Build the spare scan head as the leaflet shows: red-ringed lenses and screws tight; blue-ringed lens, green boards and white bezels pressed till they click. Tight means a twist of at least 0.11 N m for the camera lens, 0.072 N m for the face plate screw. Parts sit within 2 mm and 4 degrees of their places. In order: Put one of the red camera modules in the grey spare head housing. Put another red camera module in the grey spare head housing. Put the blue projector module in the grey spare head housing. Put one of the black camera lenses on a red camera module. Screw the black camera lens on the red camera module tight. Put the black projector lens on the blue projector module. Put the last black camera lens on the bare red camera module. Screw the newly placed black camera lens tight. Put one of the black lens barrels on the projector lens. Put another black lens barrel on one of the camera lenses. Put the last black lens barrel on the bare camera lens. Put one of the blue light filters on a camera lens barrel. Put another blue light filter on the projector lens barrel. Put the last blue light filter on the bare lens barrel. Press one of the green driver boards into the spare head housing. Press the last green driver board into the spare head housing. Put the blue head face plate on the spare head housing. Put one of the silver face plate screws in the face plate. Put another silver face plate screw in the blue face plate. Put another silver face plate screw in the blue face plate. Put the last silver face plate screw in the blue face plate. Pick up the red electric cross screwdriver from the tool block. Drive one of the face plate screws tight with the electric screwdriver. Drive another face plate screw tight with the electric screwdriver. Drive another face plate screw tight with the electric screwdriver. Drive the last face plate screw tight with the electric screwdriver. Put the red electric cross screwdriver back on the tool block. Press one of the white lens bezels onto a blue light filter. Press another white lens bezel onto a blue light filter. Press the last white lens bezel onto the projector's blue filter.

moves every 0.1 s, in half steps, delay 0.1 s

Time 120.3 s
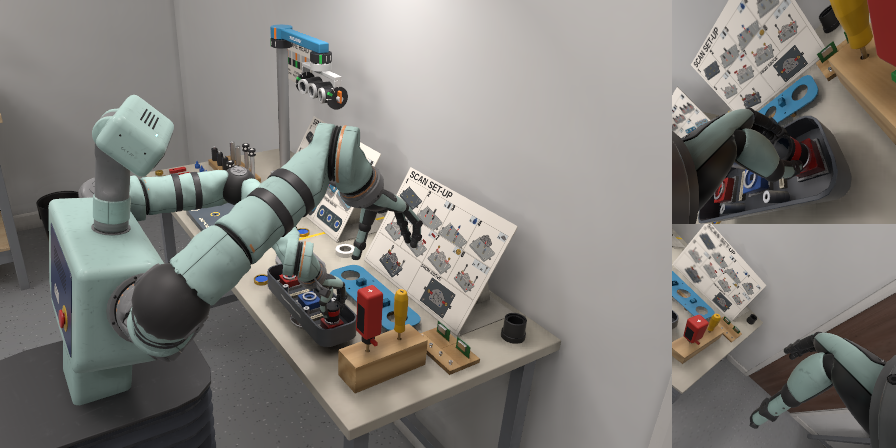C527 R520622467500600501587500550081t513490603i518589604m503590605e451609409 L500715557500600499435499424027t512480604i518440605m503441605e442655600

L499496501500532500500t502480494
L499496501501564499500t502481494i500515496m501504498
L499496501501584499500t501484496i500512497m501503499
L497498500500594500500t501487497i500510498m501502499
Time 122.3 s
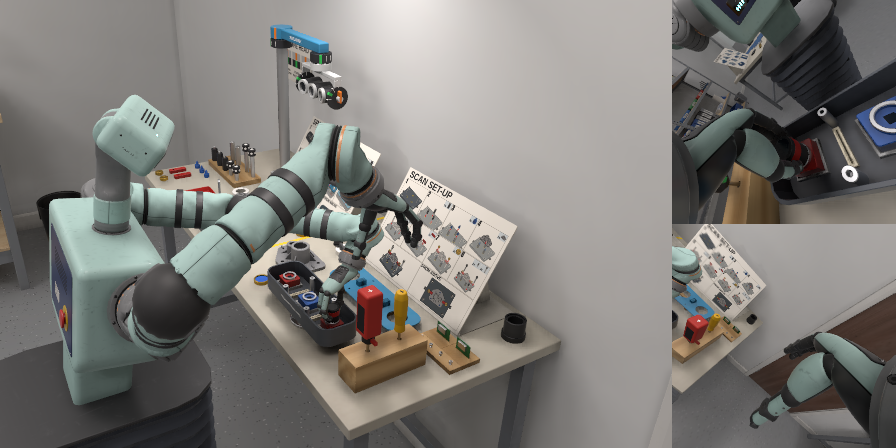C527 R520622467500600501587500550081t513490603i518589604m503590605e451609409 L500716557500600499567501574026t513480604i518441605m503442605e446666585

hold
hold
Lt501484496
Lt501489497i499509498m500502499
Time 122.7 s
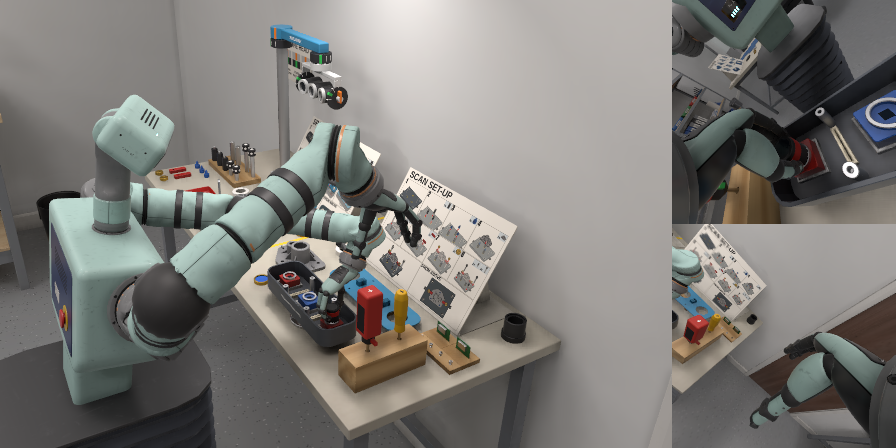C527 R520622468500600501587500550081t513490603i518589604m503590605e451609409 L500716557500600500569500573027t513481604i518441605m503442605e447665582

Lt500496500i500503500m500501500
Lt500501500i500499500m500499500
L496498501t500501500i500499500m500498500
Lt500501500i500498500m500497500
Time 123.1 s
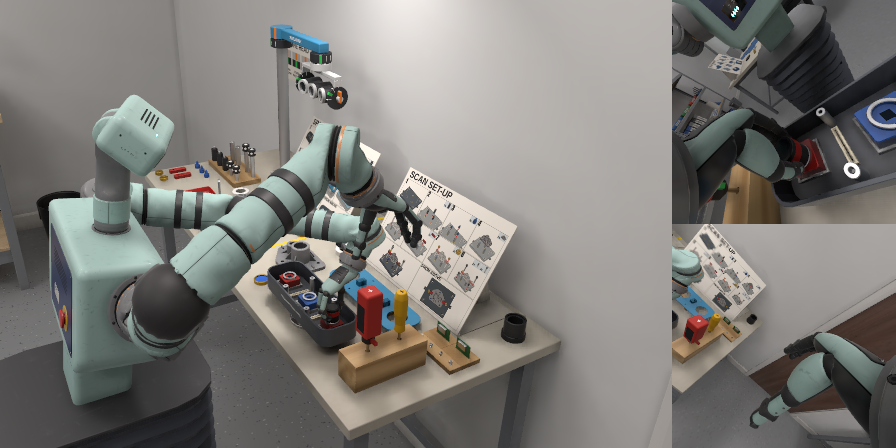C527 R520622468500600501587500550081t513490603i518589604m503590605e451609409 L500716557500600500569500573030t513483605i518440606m503441605e447665582

Lt500501500i500497500m500497500
Lt500505500i500494500m500494500
Lt500506500i500494500
Lt500505500m500496501
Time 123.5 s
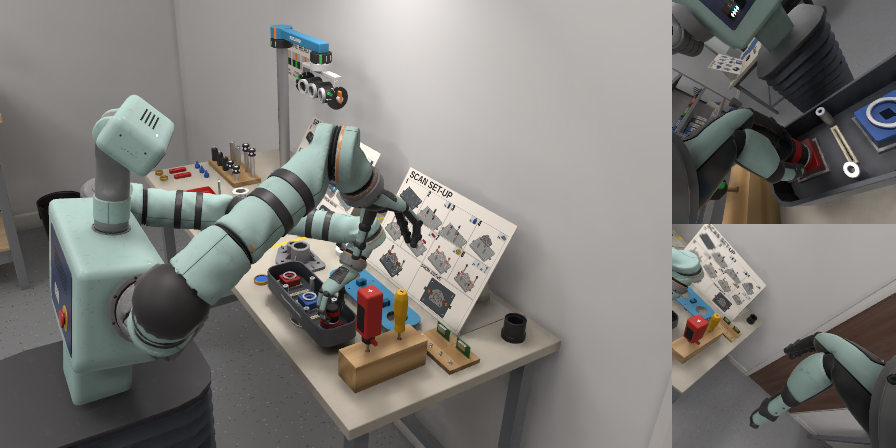C527 R520622467500600501587500550081t513490603i518589604m503590605e451609409 L500716557500600500569500573037t513485605i518436606m503436605e447665582

Lt500502500
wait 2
Lm501499500
hold
L494496500500494500500
L494496500500466500500
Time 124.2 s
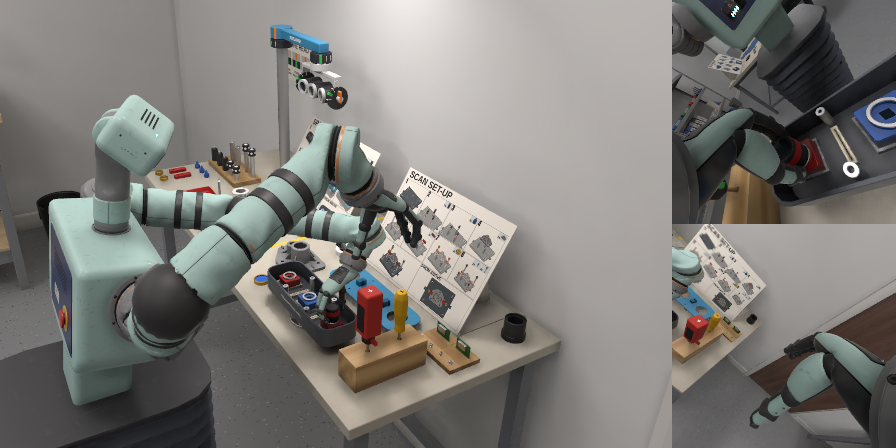C527 R520622467500600501587500550081t513490603i518589604m503590605e451609409 L500716557500600500568500573043t512489605i518433606m504433606e447665582

L494496500501436499500e471530586
L494496503501416499500
L496496501499406499500
L497496500497404500500
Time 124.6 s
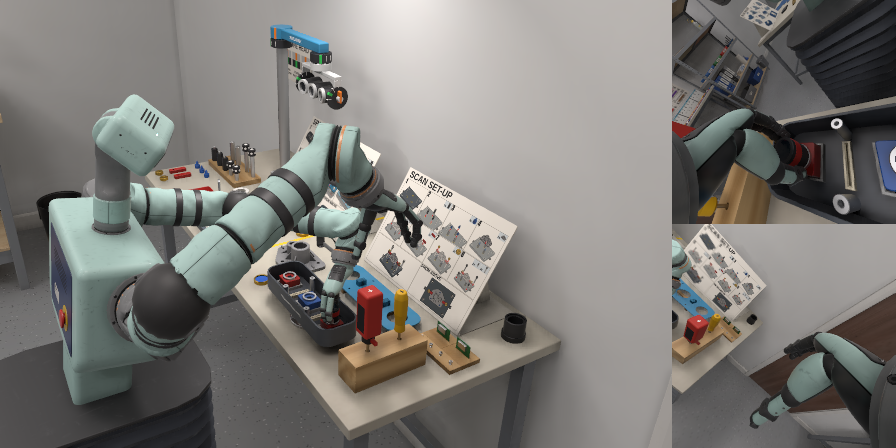C527 R520622468500600501587500550081t513490603i518589604m503590605e451609409 L500716557500600502523498597043t513489605i518433606m504432606e441670598

L497496500497402500500
L497496500499402499500
L499496501499402499500
L499496501499402499500
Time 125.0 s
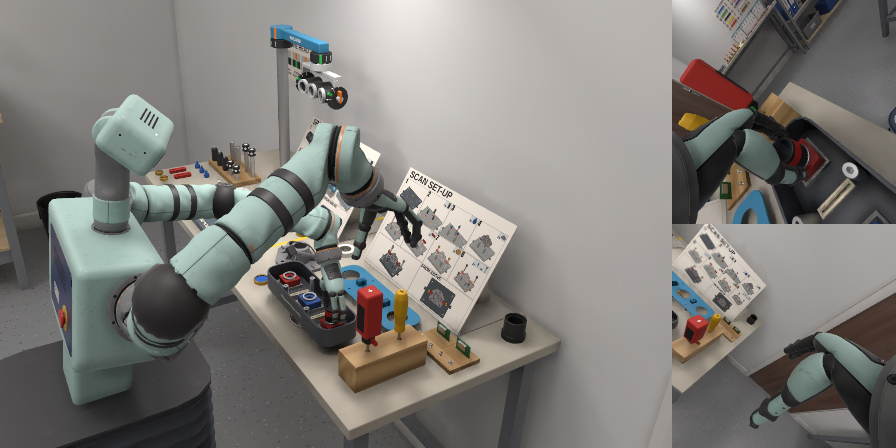C527 R520622467500600501587500550081t513490603i518589604m503590605e451609409 L500715557499600502451498587043t513489605i518433606m504432606e430672615

L497496500499404499500
L497496500499404499500
L499496501499402499500
L499496501500402497500
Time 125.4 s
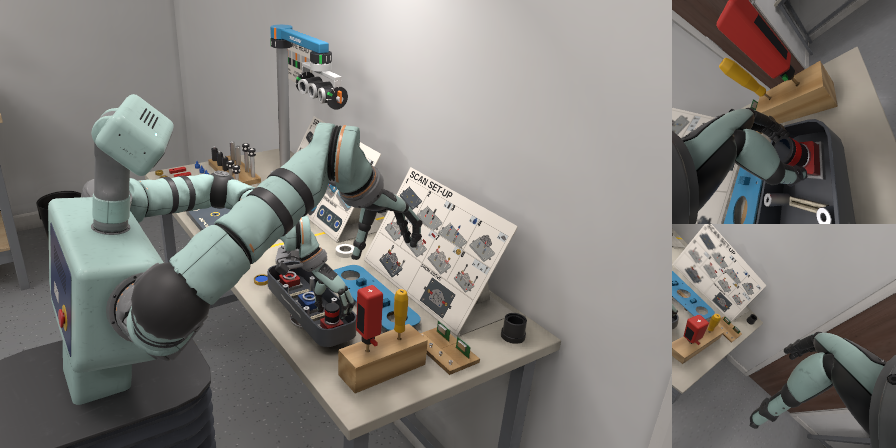C527 R520622468500600501587500550081t513490603i518589604m503590605e451609409 L500715557498600500405498530043t513489605i518433606m504432606e427666619

L499496501501404499500
L499494501501402499500
L497496503501404499500
L496496501503416500500
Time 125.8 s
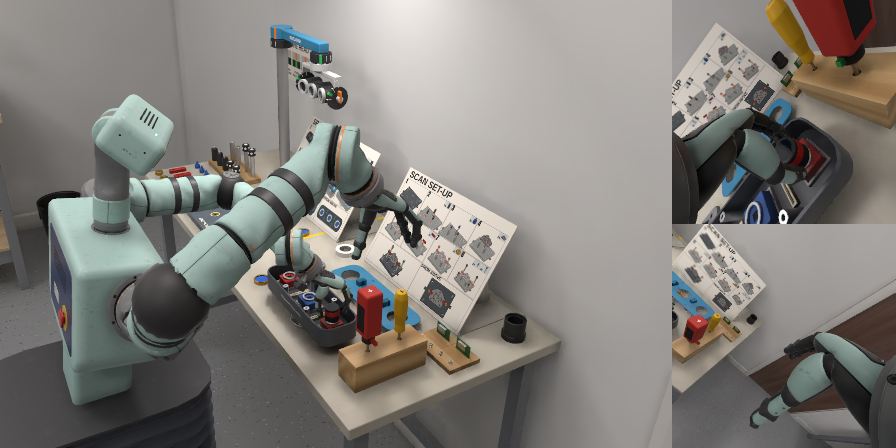C527 R520622468500600501587500550081t513490603i518589604m503590605e451609409 L500715557500600498410499457043t513489605i518433606m504432606e435663611

L497494500503430500500
L497496500503460500500
L496496501501486501500
L497496503
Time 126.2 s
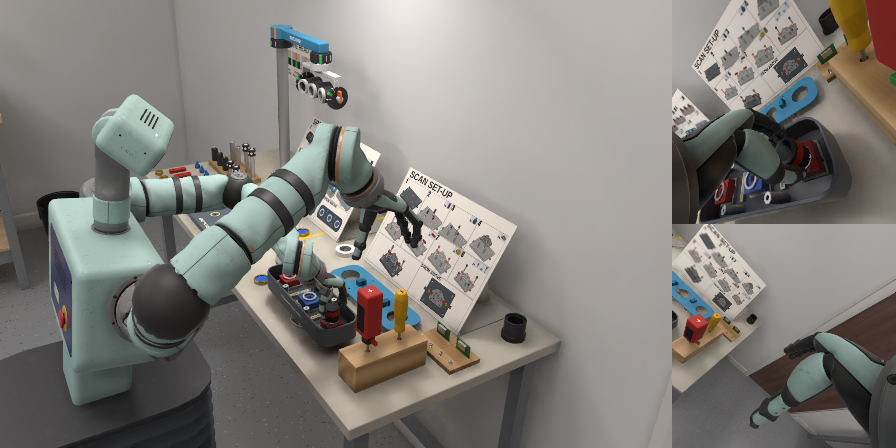C527 R520622467500600501587500550081t513490603i518589604m503590605e451609409 L500715557500600500435500424043t513489605i518433606m504432606e441659601

hold
Lt500497500i500503500m500504500
Lt500491500i500509500m500509500
Lt500497499i500502499m500501499
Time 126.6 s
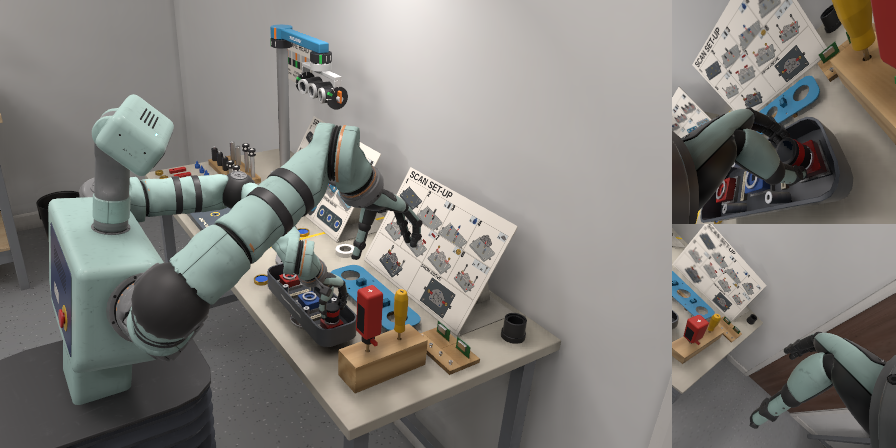C527 R520622468500600501587500550081t513490603i518589604m503590605e451609409 L500715558500600499435499424041t513487605i518434606m504434606e442659600

Lt501490499i500506499m500503499
Lt500501500i500505500m500505500
Lt500495500i500505500m500503500
Lt501489497i499508498m500504499
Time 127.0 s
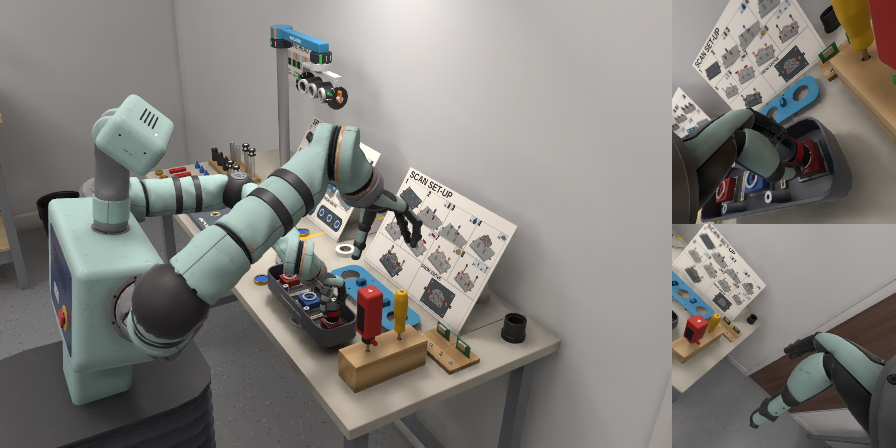C527 R520622467500600501587500550081t513490603i518589604m503590605e451609409 L500715558500600500435499424030t513483605i518440606m504440605e442659600

Lt502479495i499511497m500504498
hold
Lt502480495i500514497m500506499
L496498501500506500500
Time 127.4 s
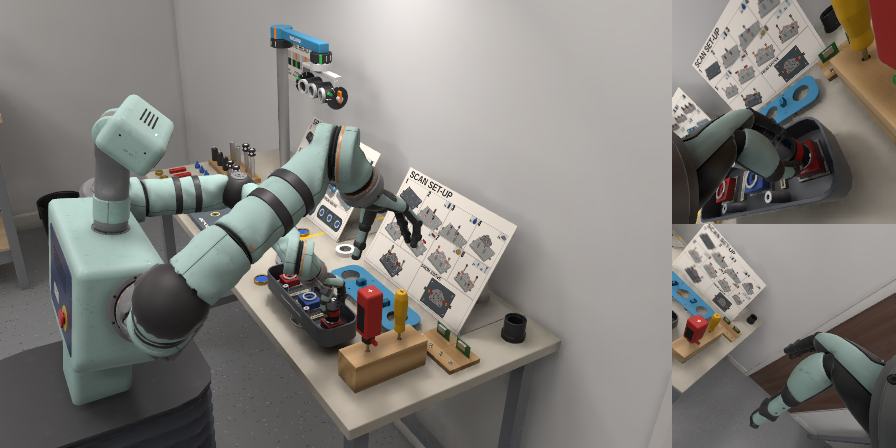C527 R520622467500600501587500550081t513490603i518589604m503590605e451609409 L500715558500600500435499424027t513481604i518441605m504442605e442659600

L497498500500534500500i499514496
L500498500500564500500
L499500501500584500500e463528558
L497500500499594499500
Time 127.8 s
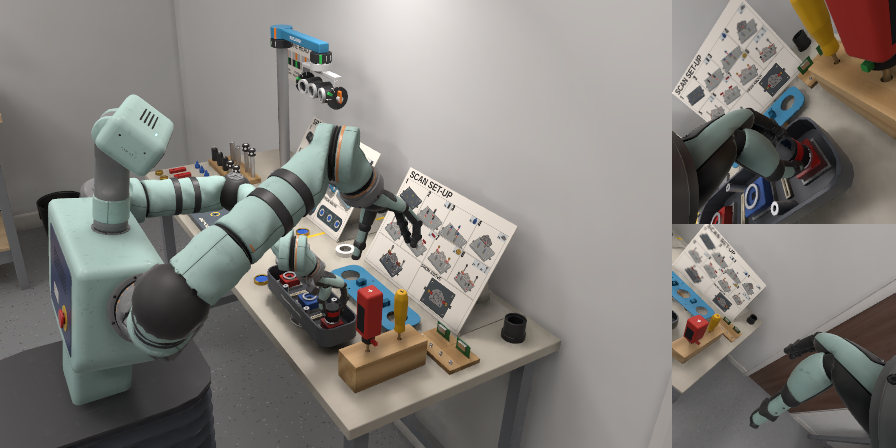C527 R520622468500600501587500550081t513490603i518589604m503590605e451609409 L500715557499600500414499450026t513481604i517441605m504442605e438662606

L497500500499596499500
L497500500500598500500
L496500498500598500500
L496500498497598500500
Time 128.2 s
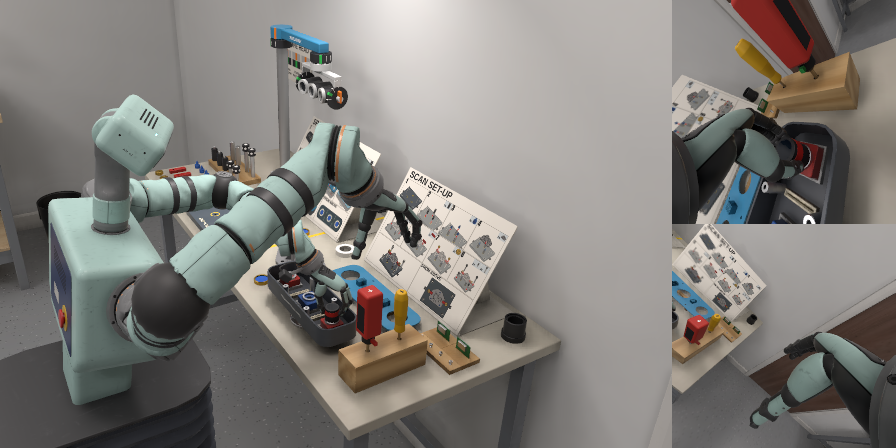C527 R520622468500600501587500550081t513490603i518589604m503590605e451609409 L500715557499600501402499521026t513481604i517441605m504442605e429666617

L497500500497598500500
L497500500497596500500
L496500498499596501500
L496500498499596501500
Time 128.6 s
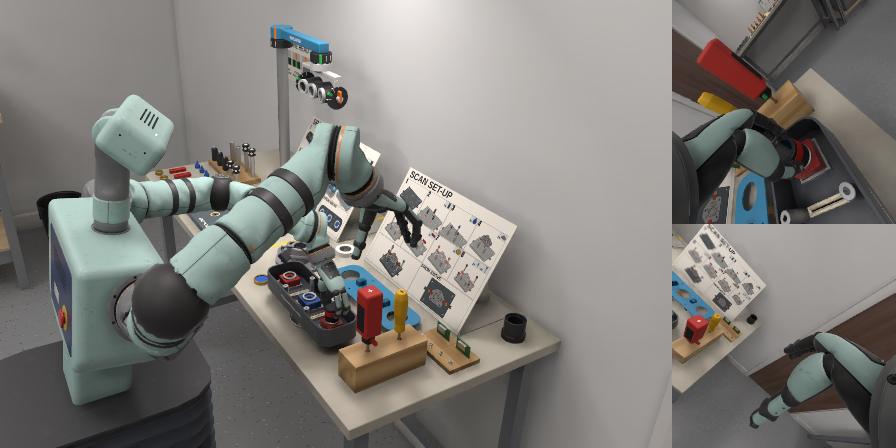C527 R520622468500600501587500550081t513490603i518589604m503590605e451609409 L500715557500600501442499582026t513481604i517441605m503442605e427668619

L496498498497586500500
L496500498497574500500
L496500498500562500500
L496502498501554501500t501480494
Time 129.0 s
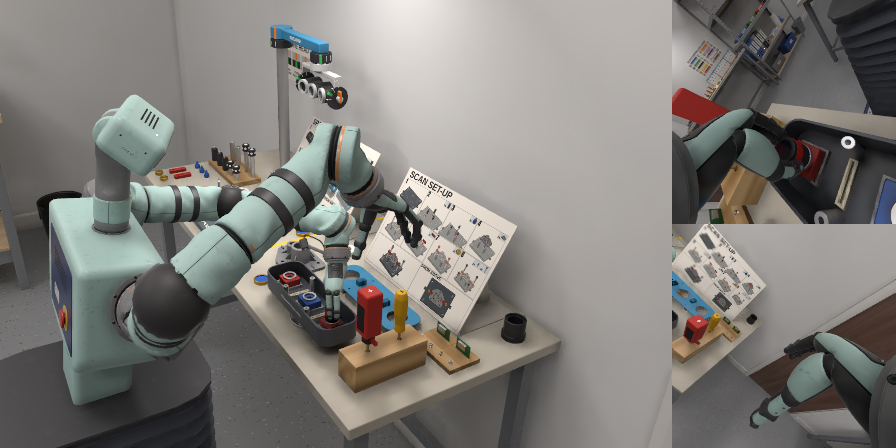C527 R520622468500600501587500550081t513490603i518589604m503590605e451609409 L500715557501600500501500600026t513481604i517441605m504443605e434671609

L496502498501550501500
L494504500500550500500
L494506500500550500500
L496506498501550501500
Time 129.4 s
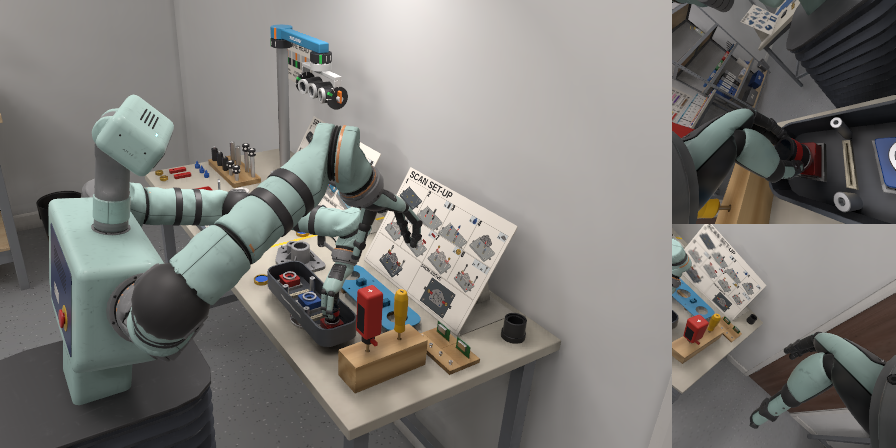C527 R520622467500600501587500550081t513490603i518589604m503590605e451609409 L500715557501600499539500592026t514481604i517442605m503443605e441669598

L496506498501550501500t499480494
L494506500500548500500
L494506500501530499500t496480495
hold
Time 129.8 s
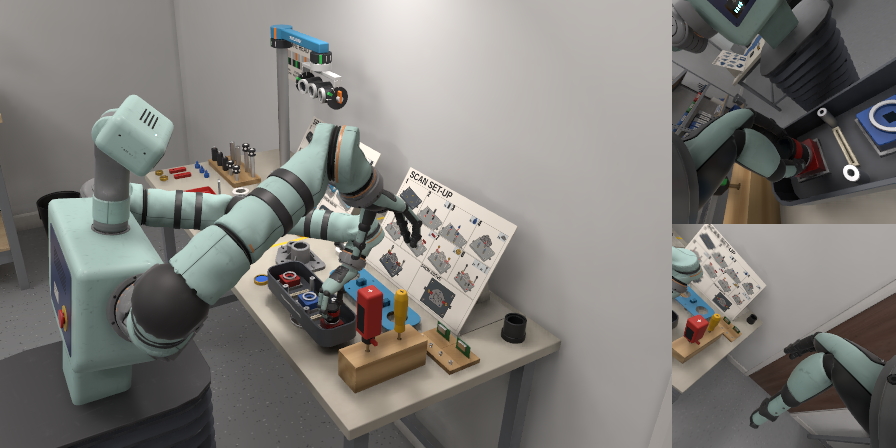C527 R520622467500600501587500550081t513490603i518589604m503590605e451609409 L500715557500600499568500574026t517481604i517442605m503443605e446666584

Lt494480495
hold
L496498501500500500500
Lt493480494i501513497
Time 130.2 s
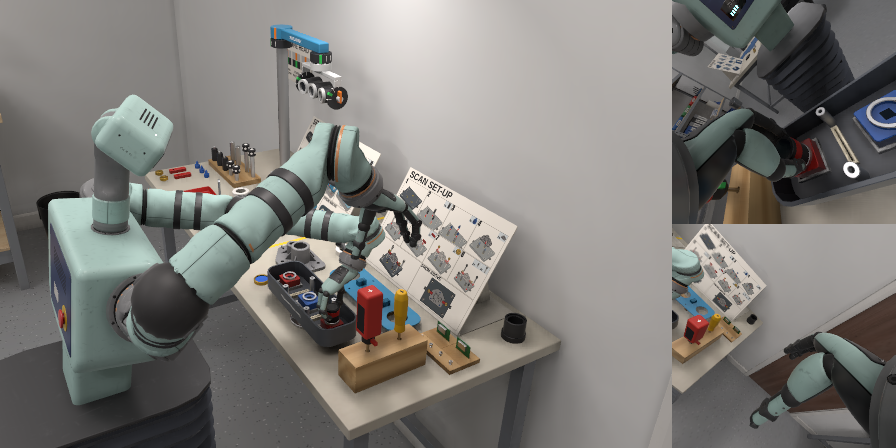C527 R520622468500600501587500550081t513490603i518589604m503590605e451609409 L500715557501600500568500573026t516481605i517442605m503443605e447666582

hold
hold
L496496501500500500500
hold
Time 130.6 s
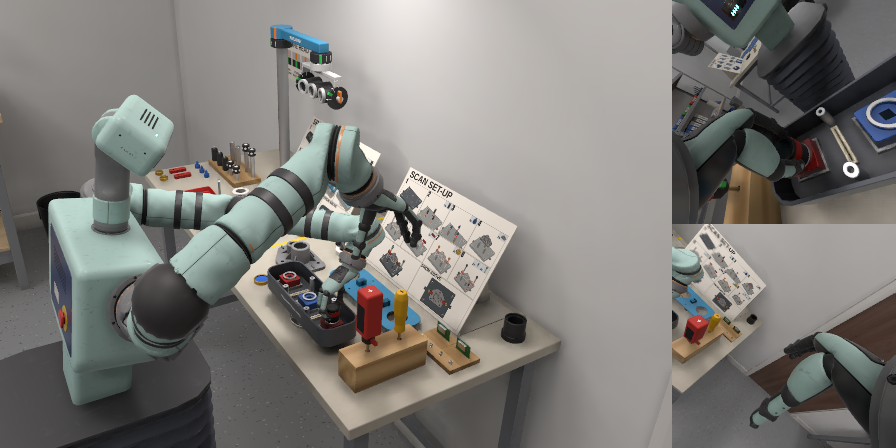C527 R520622468500600501587500550081t513490603i518589604m503590605e451609409 L500715557501600500568500573026t515480604i518441605m503442605e447666583

hold
hold
L496496501500500500500t493481494
hold
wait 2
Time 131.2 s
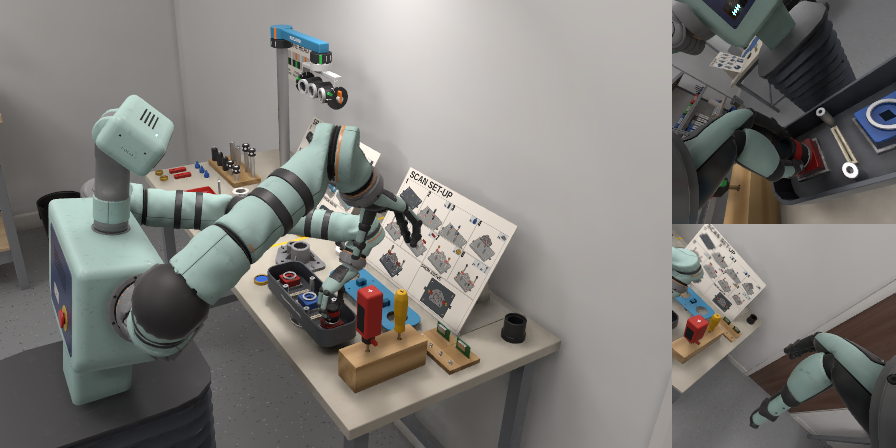C527 R520622468500600501587500550081t513490603i518589604m503590605e451609409 L500715557501600500567500574026t514480604i519441605m503442605e447666583

hold
L496500498t496490497i499508498m500504498
L494504497500504500500t500499500i500501500m500501500
L493506498501506501500t500501500i500499500m500499500
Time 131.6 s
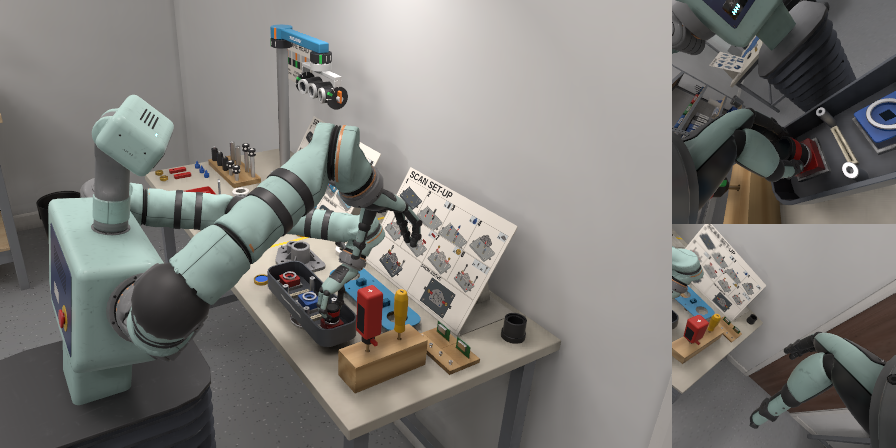C527 R520622468500600501587500550081t513490603i518589604m503590605e451609409 L500715557501600500568500574027t513481604i518441605m503442605e447666583

Lt500501500i500498500m500498500
L496500498t500501500i500497500m500497500
Lt500501500i500497500m500497500
Lt499506500i500494500m500493500
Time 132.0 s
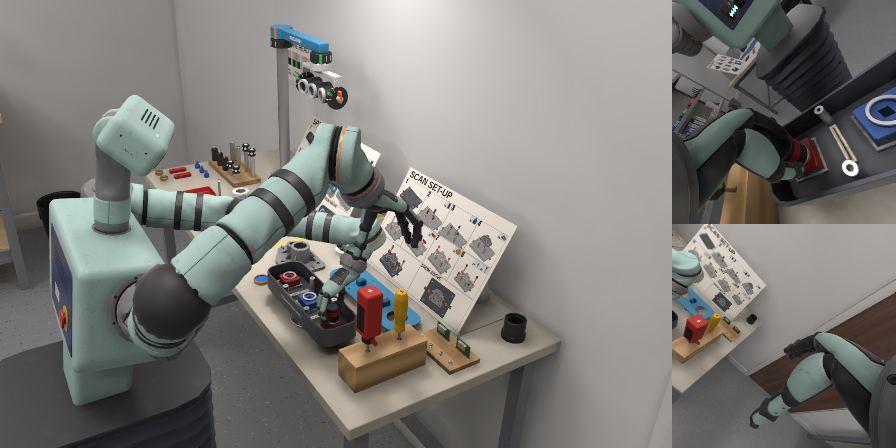C527 R520622467500600501587500550081t513490603i518589604m503590605e451609409 L500717557500600500569500572032t514484605i519438605m503439605e447666581

Lt499507500
Lt499505500i499496500
Lt500501500
hold
hold
